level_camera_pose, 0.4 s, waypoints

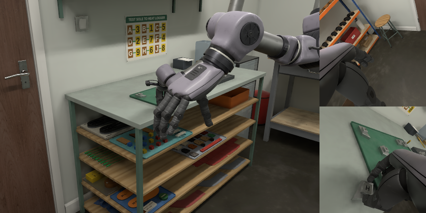R 5 507 1383, -2 100 6, -7 -6 100, 14, tips 15 26 125, 22 67 126, 5 43 74, -11 40 66, -27 38 59. L 56 256 572, 0 100 0, 94 0 33, 96, tips 15 12 123, 26 -105 124, 5 -106 125, -16 -106 122, -40 -102 103. Base. Camera 1389, 0 35 94, 100 -1 0
R501627596498600506493494600014t500500500i500500500m500500500r500500500l500500500 L514564393500600500594500533096t500500500i500500500m500500500r500500500l500500500 B500500500

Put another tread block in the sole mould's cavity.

R501629596498600505493494600009t500504500i500496500l500501499
